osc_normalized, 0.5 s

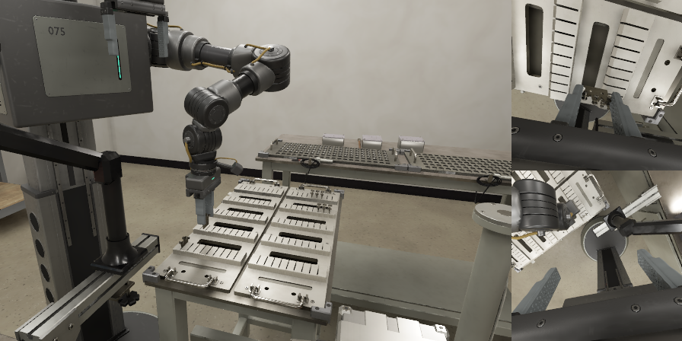R 317 19 501, 0 0 -100, 0 -100 0, 110. L 388 126 99, 0 1 -100, 36 -93 -1, 39. Base. Camera 964 -421 479, -57 76 -31, 79 61 2

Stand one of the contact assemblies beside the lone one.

[0.001, -0.002, 0.000, 0.000, 0.000, 0.000, -1.00, -0.052, -0.213, -0.176, 0.000, 0.000, 0.000, 1.00, 0.000, 0.000, 0.000]
